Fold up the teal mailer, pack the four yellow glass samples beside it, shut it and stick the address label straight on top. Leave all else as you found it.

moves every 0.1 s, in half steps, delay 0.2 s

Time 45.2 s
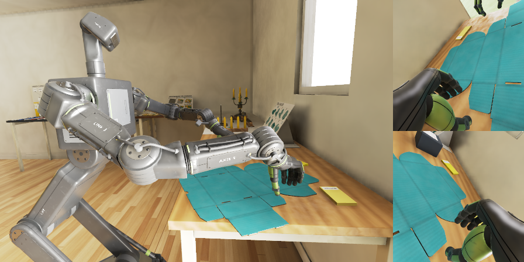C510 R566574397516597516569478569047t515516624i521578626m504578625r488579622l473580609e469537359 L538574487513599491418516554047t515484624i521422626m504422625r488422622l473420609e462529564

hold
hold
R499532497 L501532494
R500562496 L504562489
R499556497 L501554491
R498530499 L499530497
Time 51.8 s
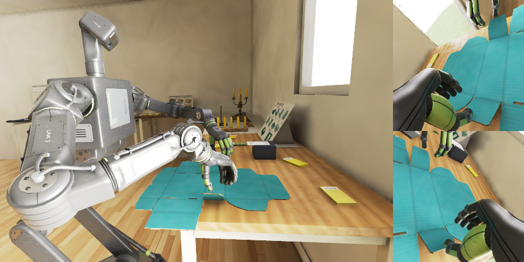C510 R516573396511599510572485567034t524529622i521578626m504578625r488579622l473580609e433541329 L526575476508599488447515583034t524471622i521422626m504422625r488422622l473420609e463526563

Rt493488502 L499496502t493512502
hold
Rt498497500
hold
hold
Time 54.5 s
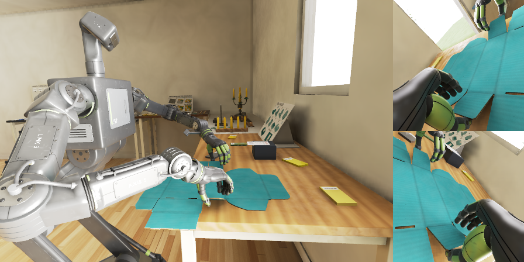C510 R514580399522596520570471565047t515516624i521578626m504578625r488578622l473580609e427546330 L524581475516596476448529581047t515484625i521422626m504422625r488422622l473420609e459529565

R514470539493500508500t501501500 L504470458507500504500
R513476545493500508500 L502476454507500504500
R513484548494500506500 L499484451509500505500e542502462
R513492552494500506500 L500494446509500505500e543506456
R514502550492502505500 L500504446507500504500e540510454
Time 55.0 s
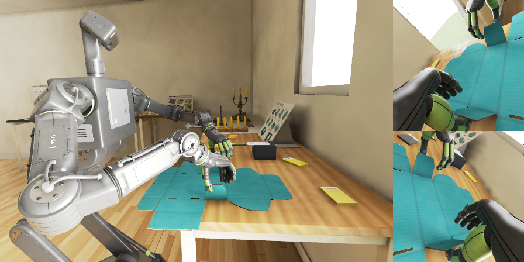C510 R518573409515598514572479567048t515515624i521578626m504578625r488579622l473580609e440548337 L525574464511598483447521582048t514485624i521422626m504422625r488422622l473420609e469530557

R512514547t501502500 L499516451505500503500t501498501
R510522541499500502500 L501522459
R508530528 L501530471
R507534516 L504534481t501498500
R505530503 L506530494
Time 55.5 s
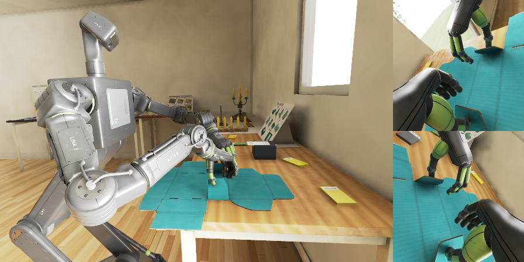C510 R521577422511599511573485567048t515515624i521578626m504578625r488579622l473580609e448552347 L525578452508599488447515583048t515485625i521422626m504422625r488422622l473420609e476535546

R505524496 L505526503
R502518497 L502518504
R499512497 L499512502
R498510499 Lt499500500
R498504496t499500500 L500504504
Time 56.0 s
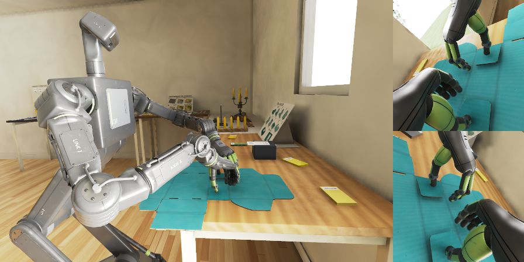C510 R523583422511599511573484567046t516517624i521578626m504578625r488578622l473580609e447554348 L526584450509599488447515583046t516483624i521422626m504422625r488422622l473420609e476537545

R497474482t499499500 L503474518t499501500
R496442465 L504440535
R494432459e499462462 L502428539t499502500
R491442462 L498442538t500501500
R492448463 L501450538
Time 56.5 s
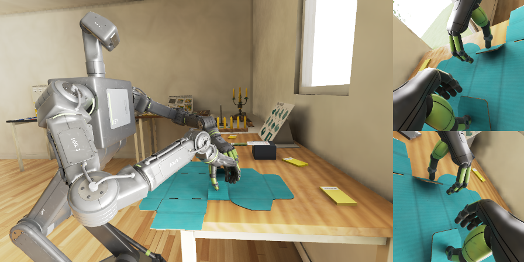C510 R523575417511599511573485567046t515517624i521578626m504578625r488578622l473580609e447549343 L528577456509599488446515583046t515483624i521422626m504422625r488422622l473420609e474532550

R496452465 L504454535
R496472479 L502472520
L499488506
R498498499
hold
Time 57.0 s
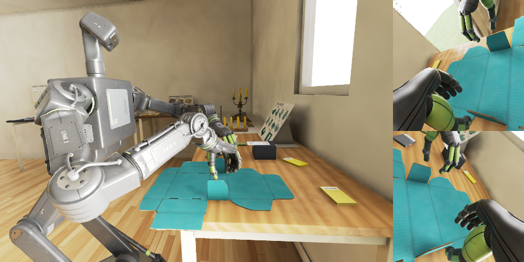C510 R521565409511599511573484567047t515516624i521578626m504578625r488578622l473580609e446543338 L528566464509599487447515583047t515484624i521422626m504422625r488422622l473420609e472527555

hold
hold
R497490501e500490500 L498490499e500488500
R497476501e500478500 L498476499e500474500
R500470500e500472500 L499468502e500470500
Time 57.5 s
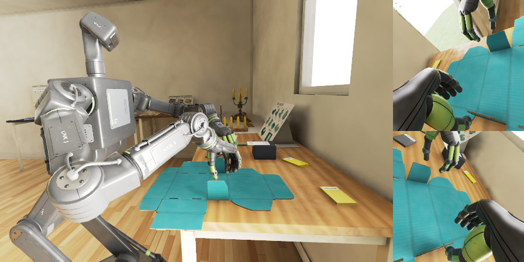C510 R521564409511599511573484567047t515516624i521578626m504578625r488578622l473580609e446543338 L528565463508599488447515583047t515484624i521422626m504422625r488422622l473420609e472526555

R500476500e499478502 L497476501e500478500
hold
hold
hold
hold
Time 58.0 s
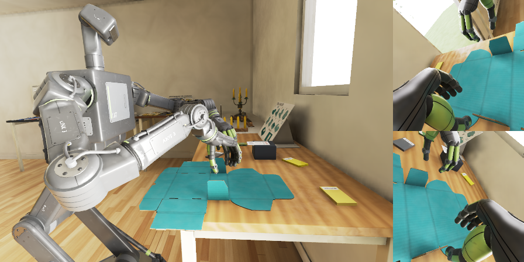C510 R521560409511599511573484567047t515516624i521578626m504578625r488578622l473580609e446538338 L528561464508599488447515583047t515484624i521422626m504422625r488422622l473420609e472521555

hold
B498500500
B488501500
R496498500 B472502499
B460503498
B456503498
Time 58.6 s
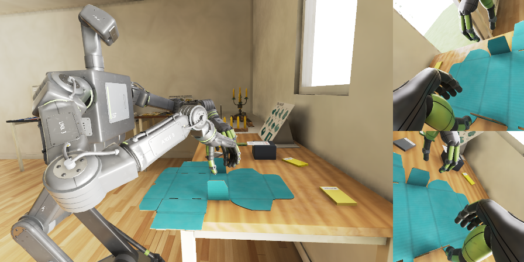C510 R517561409511599511573485567047t515516624i521578626m504578625r488578622l473580609e440538339 L524562464508599488447515583047t515484624i521422626m504422625r488422622l473420609e467521556

B463502498
B477501499
hold
hold
hold
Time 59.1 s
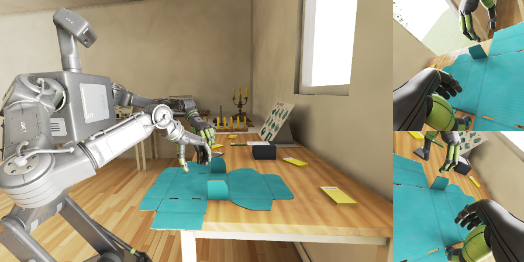C510 R498559412512599511573484567047t515516624i521578626m504578625r488578622l473580609e424538341 L505560467509599487447516583047t515484624i521422626m504422625r488422622l473420609e452521558

hold
hold
hold
hold
hold
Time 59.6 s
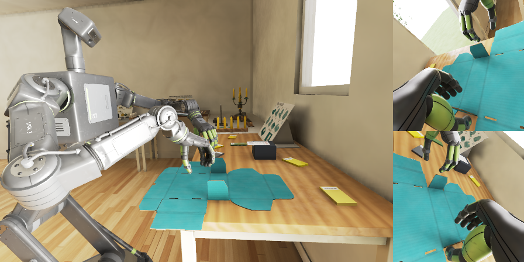C510 R500559412512599511573484567047t515516624i521578626m504578625r488578622l473580609e424538341 L507561466509599487447515583047t515484624i521422626m504422625r488422622l473420609e452521558

hold
hold
R472514465506500494500 L478512540493500496500
R446534430512498488500 L459528580486498492500
R430542427514498485500 L443538587483498490500
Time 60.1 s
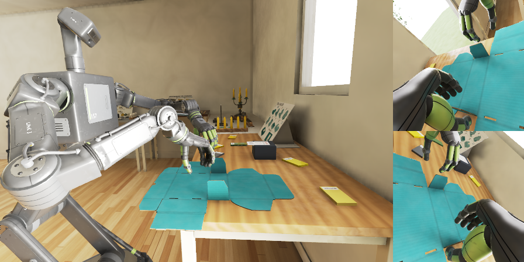C510 R499561409513598512573482566047t515516624i521578626m504578625r488578622l473580609e420538338 L506562470509599486447517583047t515484624i521422626m504422625r488422622l473420609e449521561

R426544441514498485500 L437542574482500487500
R419548460514498488500 L429550555483498490500
R416548480514500488500 L422552537485498491500
R426540495512500488500 L429544520486500492500
R438532502508498491500 L440534510490500494500
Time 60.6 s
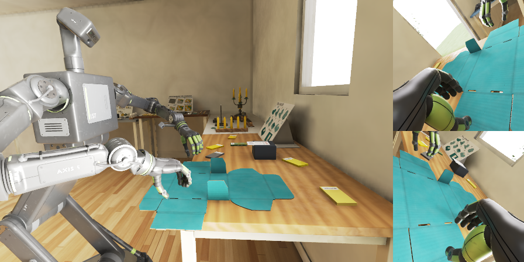C510 R478574395526593525568464564047t515516624i521578626m504578625r488578622l473580609e389529324 L488575487520593470449536578047t515484624i521422626m504422625r488422622l473420609e423516579

R444528504509498494500 L448532506491500495500
R461536502506500494500 L461538502493500496500
R482548503 L481550500
R496540502 L496540500
R503518499 L503518499
